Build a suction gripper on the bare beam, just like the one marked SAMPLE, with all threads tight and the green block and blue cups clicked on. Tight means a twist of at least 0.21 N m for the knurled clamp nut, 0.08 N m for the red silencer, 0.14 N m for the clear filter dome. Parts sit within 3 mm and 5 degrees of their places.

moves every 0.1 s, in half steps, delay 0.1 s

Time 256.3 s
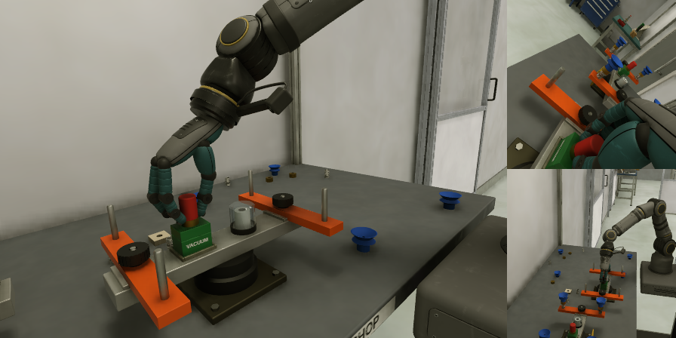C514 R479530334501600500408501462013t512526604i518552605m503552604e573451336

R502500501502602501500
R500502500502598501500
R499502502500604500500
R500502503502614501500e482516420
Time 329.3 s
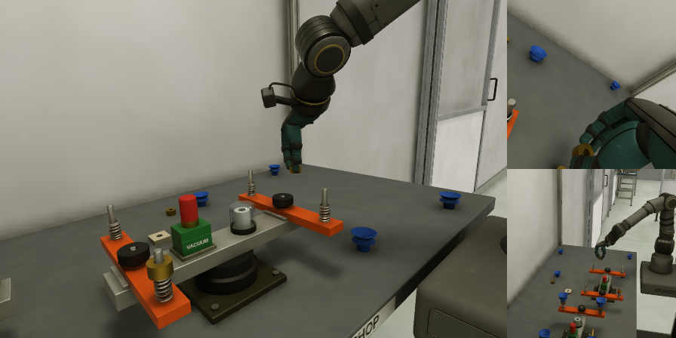C514 R517527378499600500488500599014t513524605i518551605m503552605e592447336

R518460351501528498500
R518464358498526499500t500507498i500497499m501497499
R515474374498522499500i500496499
R514484396498518499500t500508498i500495499m500496499
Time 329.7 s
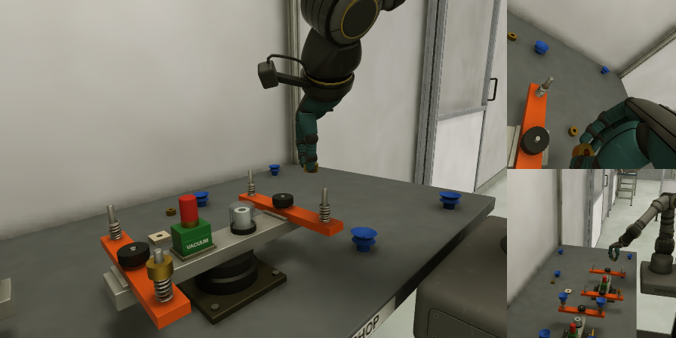C514 R520522355499600500502500600014t513525605i518551605m504552605e595446337

R510496426500514497500t500509498
R506504454m500495498
R503506480498506499500t500508498
R501504493t500506498i499497499m501497499
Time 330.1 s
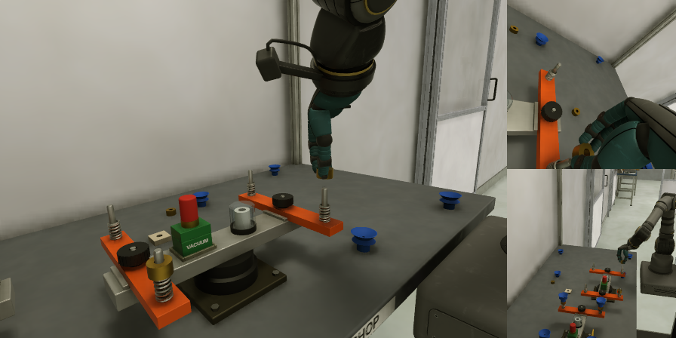C514 R521522345500600500508500600014t513525605i518550605m503552605e593446334

Rt500505499i499498499
Rt500504499i499499499m500498499
Rm500497499
Rt500505499i500498500
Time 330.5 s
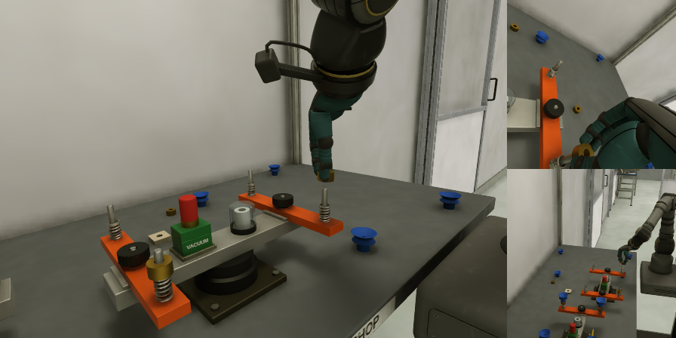C514 R521522344500600500509500600015t513524605i517551605m503552605e593446334

Rt500508498i500496499m500496498
Rt500509498i500495499
hold
R500500503t500508498i500496499
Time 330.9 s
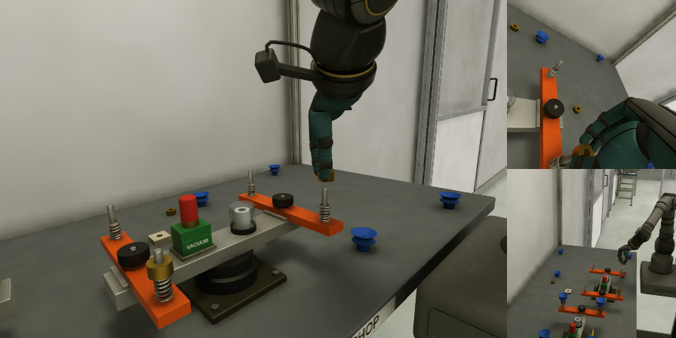C514 R521522344500600500509500600014t513525605i518550605m503552605e593446334

Rt500507498i500497499m500497499
Rt500506498
Rt500505499i500498500
Ri500498499
